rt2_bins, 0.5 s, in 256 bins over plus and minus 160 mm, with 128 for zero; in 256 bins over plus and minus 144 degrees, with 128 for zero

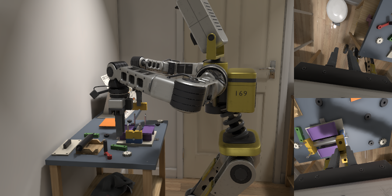R 421 -112 167, -1 1 -100, 11 -99 -1, 20. L 340 380 187, 0 0 -100, 12 -99 0, 28. Base. Camera -12 1292 511, 26 -94 -21, -96 -26 -2

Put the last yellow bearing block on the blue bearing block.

0 128 128 108 128 128 128 255 128 128 128 128 128 128 191 128 128 128
